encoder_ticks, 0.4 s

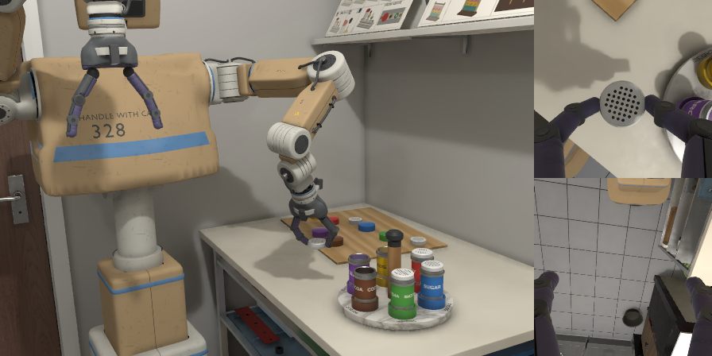R joints 141 -2 -119 70 -85 57 61, 394 -113 469, 0 0 -100, 0 100 0, 126, tips 0 -74 146, 0 74 147. L joints 97 30 -133 111 -77 2 22, 258 381 123, -26 38 -89, 82 57 0, 41, tips 0 28 146, 0 -29 146. Torso joints 620. Base. Camera 1365 -340 568, -86 46 -21, 48 88 -4
3653,2020,693,2843,1083,2700,2742,126,0,-74,146,0,74,147,3150,2394,538,3314,1177,2072,2294,41,0,28,146,0,-29,146,620,0,0,2048

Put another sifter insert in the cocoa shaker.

3653,2020,693,2843,1083,2700,2742,126,0,-74,146,0,74,147,3157,2260,542,3061,1161,2147,2059,26,0,15,142,0,-10,141,620,0,0,2048
